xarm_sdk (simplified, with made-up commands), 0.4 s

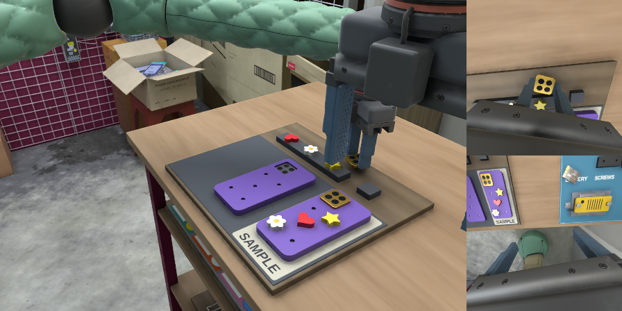R 615 -334 244, 0 0 -100, 0 -100 0, 110. L 920 -119 40, 0 0 -100, -47 -88 0, 36. Camera 352 -451 426, 54 66 -52, 76 -65 -3
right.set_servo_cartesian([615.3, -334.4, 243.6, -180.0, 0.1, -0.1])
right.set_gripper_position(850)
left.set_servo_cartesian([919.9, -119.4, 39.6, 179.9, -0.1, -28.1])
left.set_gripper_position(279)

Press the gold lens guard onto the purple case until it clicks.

right.set_servo_cartesian([615.1, -334.5, 243.7, -179.9, 0.1, 0.0])
left.set_servo_cartesian([884.8, -96.8, 70.4, 180.0, 0.0, -22.3])
left.set_gripper_position(205)
